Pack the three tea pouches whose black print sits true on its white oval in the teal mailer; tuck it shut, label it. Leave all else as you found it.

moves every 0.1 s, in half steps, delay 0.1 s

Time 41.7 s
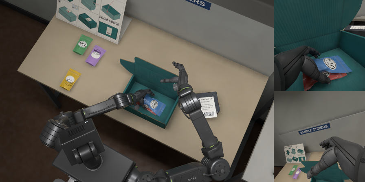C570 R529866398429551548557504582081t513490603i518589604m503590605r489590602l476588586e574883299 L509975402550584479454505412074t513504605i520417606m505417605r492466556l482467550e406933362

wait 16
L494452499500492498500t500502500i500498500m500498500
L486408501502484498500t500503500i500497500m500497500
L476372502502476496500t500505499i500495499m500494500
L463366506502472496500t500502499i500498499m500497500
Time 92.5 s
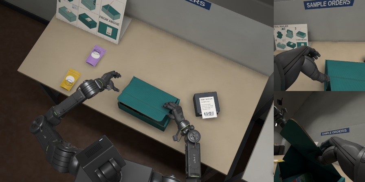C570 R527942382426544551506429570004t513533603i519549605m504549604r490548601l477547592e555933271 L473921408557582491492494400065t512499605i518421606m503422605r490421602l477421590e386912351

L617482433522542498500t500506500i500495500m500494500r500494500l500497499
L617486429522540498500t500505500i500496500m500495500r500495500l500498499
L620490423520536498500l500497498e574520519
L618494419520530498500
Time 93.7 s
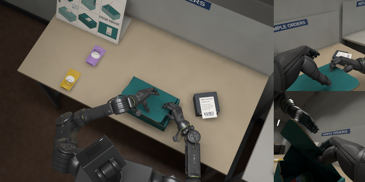C570 R527943382427544552505428569004t513533603i519549605m504549604r490548601l477547592e554934271 L513918383552584489453518414081t512508604i518415606m503413606r490413602l477414587e412920356

L509520469499500508500
L506532460499500512500
L497542466499500512500
L493552473499500512500
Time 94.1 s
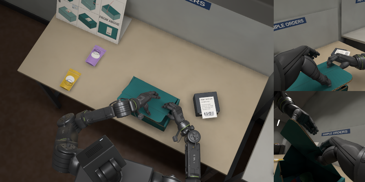C570 R527943382427544552505428569004t513533603i519549605m504549604r490548601l477547592e554934271 L514921379550586488452516414081t512508604i518415606m503413606r490413602l477414587e414921355

Rt499516493i498491497m500496499r500499500 L492558479499498514500
Rt499513495i498493498m500497500 L495564487499498514500
Ri499495498m500497499 L498564496499498514500i500499500m500501500r500501500l500500501
Rt502517493i500495498l500498499 L502562502507500511500t497499501
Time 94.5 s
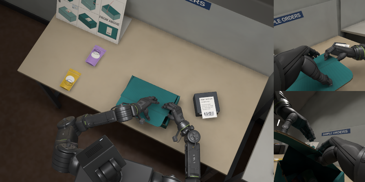C570 R527943382427545552505428569005t511531604i517547604m504549605r490549602l477547592e554934271 L513929376543589488452511413081t515508604i518415606m503413606r490413602l477414587e414924352

Rt504521491m500497498 L505556507516500506500t496495501i500500499m500502500r500502500l500501501
Rt505524489r500497499 L505546511526498497500t497492502i500499500m501500500r500503500l500502501e486512479
Rt506525489l501497499 L507538513533498487500t496484503i500503501m500501500r500504500l500503502
Rt506523490i500498500 L508530517534500483500t497476504i499507502m500503500
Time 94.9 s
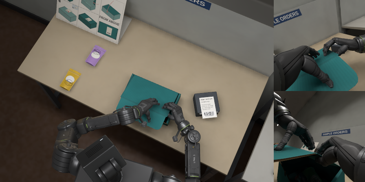C570 R527943382427544552504427569005t509529604i518544603m504549604r489550602l476549592e554934271 L514938377539592493452514414081t516512602i518415605m503415606r490415602l477415587e413925349

Rt507523490m500496499r501496498 L510526521530500485500t497475504i499508502m500504500
Ri499497499 L512522525521500488500t498474502i500508501m500504500
Rt507522490i499495498m500495498 L513518527515500491500t499480500i500504500r500501500
Ri499493497r500498499 L516514526507500495500t500487500i500501500m500501500l499500500
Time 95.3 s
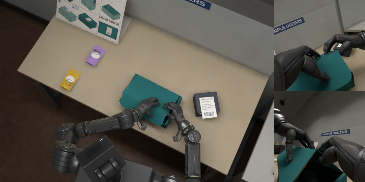C570 R528943382427544552505427569004t510532603i517547605m504549605r490549601l477547592e554934271 L516943381547588507453531417062t512496606i517424607m503419605r490418602l477418589e411927345

L514510523502500498500t501499500i500495499m500498500
Rt506520491i500491496 L512506523496500502500t501503500i500494499m500497500
L510504521494500503500l500499500
L509502515
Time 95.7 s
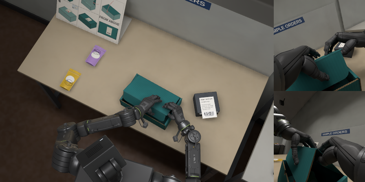C570 R528943382427544552505428569004t510532603i517547604m503549605r490549601l477546591e554934271 L518945384547588507453532417068t513499606i517420606m503417606r490419602l477420590e413927346

Rt507521490i500492497 L505502509496498502500i500499500
R496498498
hold
hold
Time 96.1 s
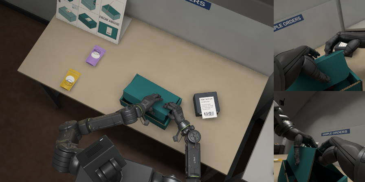C570 R528943382427544552505428569004t510532603i518547604m504549605r490549601l477546591e554934271 L519945385545589505453529416072t513501605i517418606m503417606r490419602l477419589e414926348

L500498500502500498500
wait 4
Rt508521490r500500501
hold
hold
Rr500498499
hold
hold
hold
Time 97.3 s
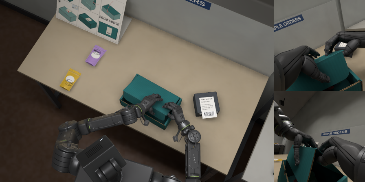C570 R528943382427544552505428569004t511532603i518547604m504549605r490549601l478546591e554934271 L519945385546589505453529417072t512501605i517418606m503417606r490419602l477419589e414927348

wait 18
Rt508522489i499493497
hold
hold
hold
hold
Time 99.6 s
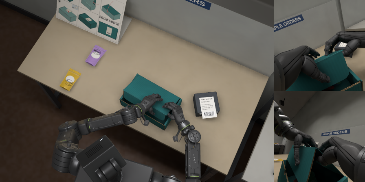C570 R528943382427544552505427569004t512532603i517548604m504549605r489549601l478546591e554934271 L519945385546589505453529417072t512501605i517418606m503417606r490419602l477419589e414927348

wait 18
R493506493503498494500 L498508500507500495500
R491514489509496489500 L494516495513500491500
R489520487514496483500 L493524491519500488500
R489524487514494481500 L493526489521498488500
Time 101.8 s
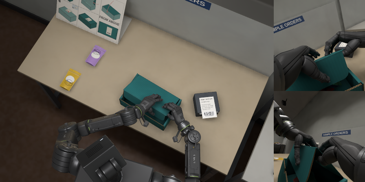C570 R527944381428545553502425567004t512533603i517549604m504549605r489548601l478546591e554934271 L518947385548587508454533418071t513501605i517418606m503417606r490419602l477419589e413927347

R489526487514494479500 L493526489521498486500t500494501i500501500m500501500r500501500
R489524487514496481500t505516493i500493498m500495498 L493524489521500486500
R491518491509496487500t502506498i500498499m500498499r500499500 L494514483519504490500l500501500
R495512493505498492500t500499500i500501500m500501500r500501500l500501500 L492504477515508491500t500494500r500501500
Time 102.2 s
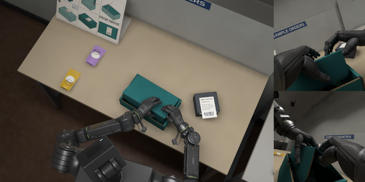C570 R526948380432548555493420560005t513532603i517549605m503550605r490548601l478546591e551935271 L517951384554583518457545422070t513501605i517419606m503417605r490419602l477419589e411931339

Rt500499500i500501500r500502500l500502500 L494498479511508495500
Rt500498500i500502500m500502500r500503500l500503500 L497496488
Rt500499500i500502500m500502500r500503500l500503500 Lt501494500i500501500m500501500r500501500l500501501
R500502496t500495499i500505500m500506500r500506500l500506500 Lr500502500
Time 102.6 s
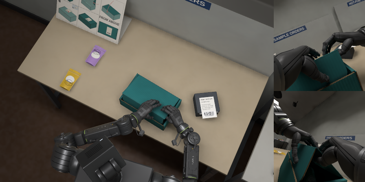C570 R526948379432548555491420559011t512529604i517552605m503552605r489550601l478548591e550935271 L517951381556580520455550426069t512499605i517419606m503417606r490420602l477420589e409932335

R519500486t501490500i500510500m500510500r500509501l499511501 Lt501494501i500501500m500502500
R543498470500500498500t501489500i500511500m500510500l500510501 Lt501494501i500502500m500502500r500502500l500502501
R571498453t501491500i501508500m500505500l499508500e525488468 Lr500501500
R586498442t500497500i501500500m500500501r500502500l500505500e528486461 L500500498498500500500
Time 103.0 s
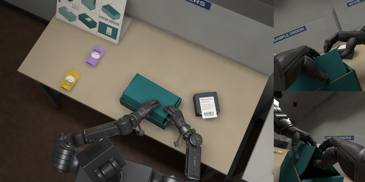C570 R530949377432549555490420559033t513517604i517563605m503563605r489559602l477559592e552934269 L517951381556580520455551427063t512496605i517421606m503419605r490420602l477421590e409932335

R582496442502504498500t500501500i500496500m500498500 L500502500491500505500t500496500e500490524
R568492444502506496500m500498500 L500504502483500510500
R557488449503510494500t500502501 L500506502479500514500m500501500
R553488453503512494500 L502508502474500516500m500502500
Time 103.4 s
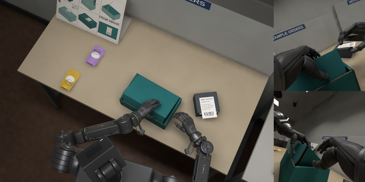C570 R543948367434549557490419558032t513517604i517561605m503561605r489561602l477563592e556932262 L517951381554583516453545424061t512495605i517422606m503419605r490419602l477422591e409931338

R556490461505514492500t500501500 L502510502472500517500
R561494472505516492500 L502510502472500517500i500501500m500502500l500501500
R564498480505518490500 L500510502472500515500t500498500r499503501
R570500485505520488500t500499500i500501500m500501500r500501500 L500510502472500515500
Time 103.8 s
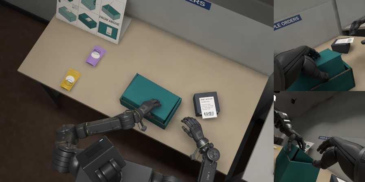C570 R551947362440551562491419558030t513518604i517561605m503561605r489561602l477563592e557930255 L517952381547588506451532419060t512494605i517422606m504420605r490420602l477422591e411928345

R587510494507524487500 L500512500470500517500t500497500r499502500
R608520505510528485500t500498500i500502500m500502500r500502500l500502500e498508520 L498514500466500521500t500496500i500501500m500501500
R619536518510530485500m500501500e498512544 L498516500466500521500t501494500i500502500
R620554524508530485500e502514562 L498516500468500519500t501493499i500503500m500502500r499503501l500501501
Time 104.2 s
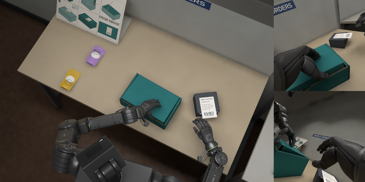C570 R568949361454552572493417555033t513517604i517562605m503562605r489562602l477564592e557930255 L517955381537592489448511415058t512493605i517423606m504422605r490420602l477423591e414925350

R611574519507528487500 L498512500t500495500i500502500r499503501
R597584512505522488500 L498508498t500510499i500497499m500499500r499502501l500498499
R566566502503516490500 L498504498498500502500m500499500
Lr499503500
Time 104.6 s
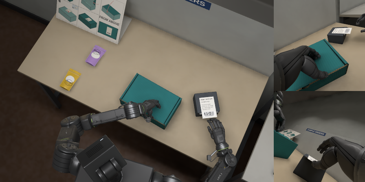C570 R585959365467551579495415553034t513516604i517563605m503562605r489563602l477565592e558932266 L517957381531593479448498415053t513490605i517425606m504423605r490420602l477423591e417924353

Lt500504500
Lr499504500l499497499
hold
R498498500500500500500t500501500r500499500l499502500 Lr500503500l499498499
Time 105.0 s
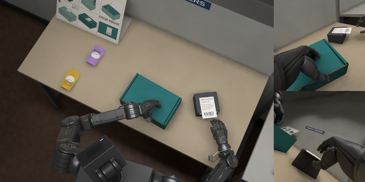C570 R589963365472552581495415552034t513516604i517563605m503562605r489563602l477565592e559932270 L517957381531593479448498415065t513499605i517422605m504422605r489421602l477423591e417924353

R497500514r500497500l499497500 L496482504t500497500i500501500m500501500r500502500
R494504538t500506499i500498500m500499500r500495500l500494500 L491456509500502498500t500492500i500504500m500502500r500505500l500502501
R490508559t500502500m500497500r500498500l500500499 L474444536503504490500t500487500i500506500m500504500r500504500l500502501
R489506571t500504500i500496500m500495500r500496500l500497499 L455452570508510483500t500485500i500508501m500505500r500505500l500502500
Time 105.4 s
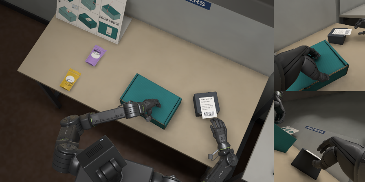C570 R589964368471551581495415552030t513519604i517562605m503562605r489559602l477561592e559932272 L516953382531593479448498415058t513494605i517424605m504423605r489425602l477424591e417923354

R490504561i500496500m500495500r500495500l500496500 L436468598510514475500t500499500i500503500m500504500r500505500l500505500
R492500537t500503500i500496500m500495500r500495500l500495500 L427476613511516471500t500501500i500504500m500505500r500506500l500505500
Rt500503500i500496500m500495500r500495500l500495500 L422480619511516469500t500498500i500508500m500510500r500505500l499505500
Rt500503500i500496500m500495500r500495500l500495500 L420480621511514469500t500497500i500499500m499500500r500502500l499502500
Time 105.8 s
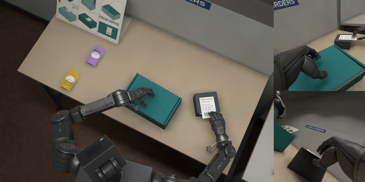C570 R588965377471552581495415552022t513522604i517557605m503556605r489554602l477558592e560931281 L507948397541589480441509420045t513488605i517431606m504430605r490431602l477430592e407918357

Rt500503500i500496500m500495500r500495500l500495500 L420480623511514469500t500491499i500501500m500500499r500502500l500502500
Rt500503500i500496500m500495500r500495500l500495500 L419480625513512469500t500498500i500505500m500504500r500505500l500505500
Rt500504500i500496500m500495500r500495500l500495500 L436484602510508475500t500496500i500509500m500510500
Rt500504500i500496500m500495500r500495500l500495500 L460488564508504483500i500502499m500501500r500504500
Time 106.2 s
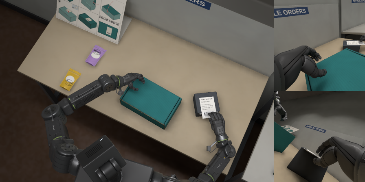C570 R588965377472552581495415552013t513525604i517552605m503549605r489548602l477551592e560931281 L495945417554582481437524426034t513482605i517436606m503434605r490436602l477435592e398909362

Rt500504500i500496500m500495500r500495500l500495500 Lt500490498i500503499m500500499r500505500l500504500
Rt499504500i500496500m500495500r500498500l500495500 Lt500498500i500504500m500504500l500504500
Rt499504500i500496500m500499500r500500499 Lt500498499i500504500m500503500
Rt500505500i500496500 Lt500494499i500506499m500504500
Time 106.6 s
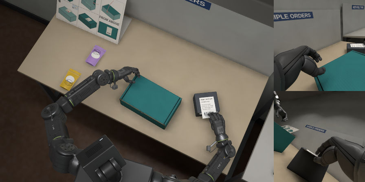C570 R588965377472552581495415552006t513528605i517548605m503546606r489545603l477546592e560931281 L492944422558580482438529427025t513476604i517440605m503437605r490441602l477439592e398908363

Rt500501500i500495500 Lt500502500i500501500m500503500
Rt500504499i500499500m500496499l500497500 Lt500499500i500502500m500501500
Rt501510496i500497498m500494497r501499500 Lt500505501i500498500m500501500
Rt501516494i500496497m501493497
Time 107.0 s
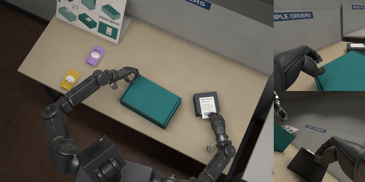C570 R588965377472552581495415552003t513530605i517544605m503546606r489546602l477543592e560931281 L492944422558580482438529427021t513476604i517444605m503441605r490441602l477440592e398908363

Rt501512496m501494497
Rm501493497r500498499
Rt501511496i499495498r500497499l500499500
Rt501512496
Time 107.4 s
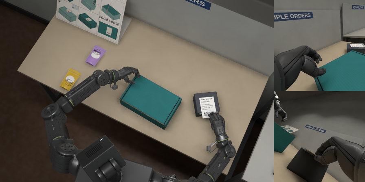C570 R588965377472551581495415552000t513533604i518544604m504546606r490545602l477542592e560931281 L492944422558580482438529427024t513479604i517442605m503442605r490441602l477440592e398908363

hold
Ri500495498
R498500500
R498486500
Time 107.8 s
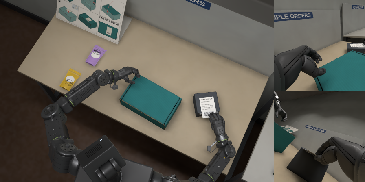C570 R588965377472551581494415552000t513534604i517544604m504546606r490545602l477541592e560931281 L492944422558580482438529427024t513479604i517442605m503442605r490441602l477440592e398908363

R498470500
R494442497i500494498m500493497l501499499 L500498498
R484420494
R469402491500504502500
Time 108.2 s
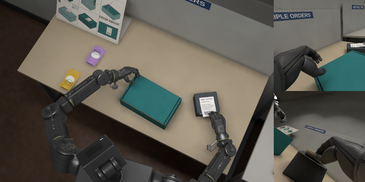C570 R588961378472552581494415553000t513535604i517544604m504545606r490544602l477541592e560931278 L492944422558580482438529427024t513479604i517442605m503442605r490441602l477440592e398908363

R449396487500510500500e484504422
R419406484498522502500i499492497l499501500e462508412
R393420482498532500500
R373434480498540502500
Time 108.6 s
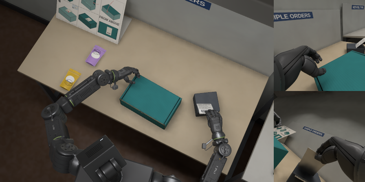C570 R581946376476553581497416554000t513535604i518544605m503543605r490543601l478540591e558932266 L492944422558580482438529427024t513479604i517442605m503442605r490441602l477440592e398908363

R363442481500544502500
R360448490502544502500
R359456502502542502500
R363472523502536502500
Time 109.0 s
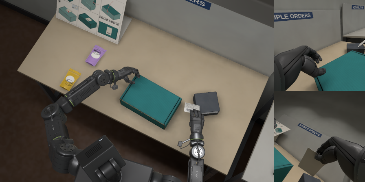C570 R558936374497555584512417555000t513535604i517544605m503543605r490543601l477541591e553931252 L492944422558580482438529427024t513479604i517442605m503442605r490441602l477440592e398908363

R368486539498532502500
R372496558498526500500e418548582
R373498566498522500500e395548592
R372500572498520500500e398538601
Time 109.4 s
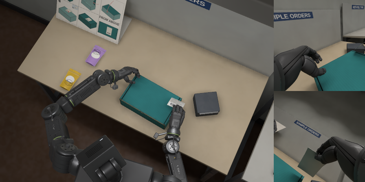C570 R540933380511555583521417552000t513535604i517544605m503543605r490543601l477541591e548934258 L492944422558580482438529427024t513479604i517442605m503442605r490441602l477440592e399908363

R374500574498520502500e419524613
R374500574498520502500t500510496m500497499e442508625
R385500569498518500500e456498624
R419498546500512500500e471494590
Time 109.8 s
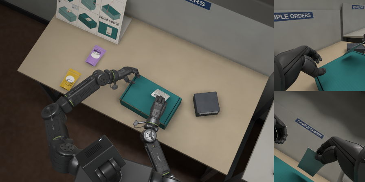C570 R520934392521556580528418550000t513535604i517544605m503543606r490543601l477541591e533939276 L492944422558580482438529427024t513479604i517442605m503442605r490441602l477440592e398908363

R456498522e485496551
R483498504500502500500
hold
hold
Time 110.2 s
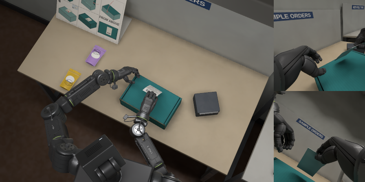C570 R509934398525556579530418548000t513535604i517544605m503544606r490543601l477541591e530939287 L492944422558580482438529427024t513479604i517442605m503442605r490441602l477440592e398908363

R502502498
R504514498 L505500494
R504530498 L511502491
R504542498 L526504482
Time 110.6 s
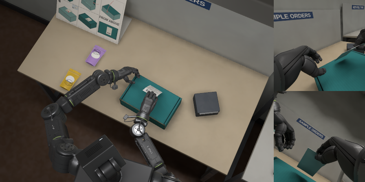C570 R510935398525556579530418548000t513535604i517544605m503544606r490543601l477541591e530939287 L492944422558580482438529427024t513479604i517442605m503442605r490441602l477440592e398908363

R502548496 L541506474
R497546492 L560512460
R493546485 L575518449
R490544481 L588522444e546518502
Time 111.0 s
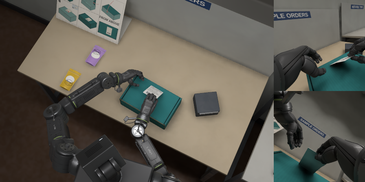C570 R510943398525556579530418548000t513535604i517544605m503544606r490543601l477541591e530939286 L499946418558580482438529427024t513479604i517442605m503442605r490441602l477440592e401910363

R490542481 L590524443
R492542481 L581526448
R492540483 L567530454
R492536483 L547534468
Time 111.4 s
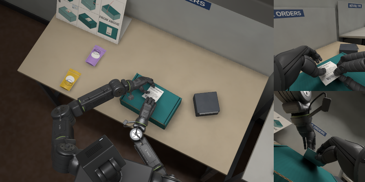C570 R508950395525556579530418548000t513535604i517544605m503544606r490543601l477541591e530939285 L512950410558580482438529427024t513479604i517442605m503442605r490441602l477440592e408913362

R491530485 L528538479
R495518489 L513538489
Rt500507497i500494497 L505532494
Rt500502499i500498499m500499499 L502522496
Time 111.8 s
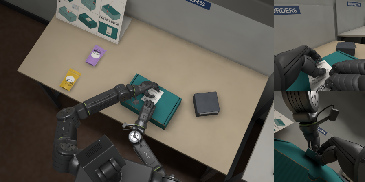C570 R507955394525556579530418548000t513535604i517544605m503544606r490543601l477541591e529939284 L517956407558579482438529427024t513478604i517442605m503442605r490441602l477440592e413916361

Rt501500500i500501500m500501500r500501500
Rt500500499i500502500m500502500r500502500l500502500 Lt497502500
Rt501500499i500503500m500503500r500503500l500503500 Lr499501501
Rt501499499i500503500m500503500r500503500l500503500 Lt496503500
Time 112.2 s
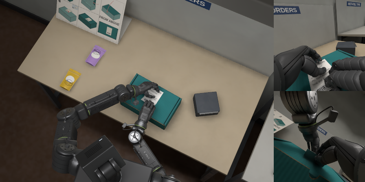C570 R507955393525556579530418548000t512532604i517544605m503544606r490544601l477542591e529939284 L517957407558579483438530427023t515477604i517442605m503442605r490441601l477440592e414917360

Rt501496500i500506501m500507500r500507500l499507500 Lt497502500i500499500
Rt500492500i500508501m500509500r500508501l499510500 L500510496t498496500i500502500m500501500
Rt500492500r500507501 Lt499490498i500504499m500502499
Rt500493500i500504500l500507501 L500510496498500502500t500487497i500506499m500503499
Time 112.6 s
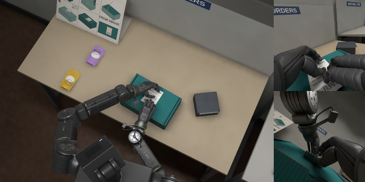C570 R507955393525556579530418548015t513525604i517552605m503553605r490552602l476551591e529939284 L517957407558579483438530427021t514476604i517443605m503442605r490442601l477440592e414917360

R498500496r500502500l501504501 Lt499505501i500499501m500500501
R492498483 Lr499500501
R481498466
R473494451t501501500
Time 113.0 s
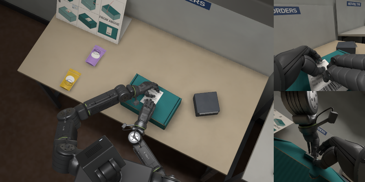C570 R506955393526556579530418548023t512519604i517554605m503555605r490555602l477556592e529939284 L517957407558580484438530427020t513475604i517443605m503443606r490444601l477440592e414917360

R474490441t501502500 Lt498504501
R503476430 Lr498496502
R536462421t503499499i500503500m500503500r500503500l500503500 Lr498495502
R576454421t501500500 Lt493496499r498495503
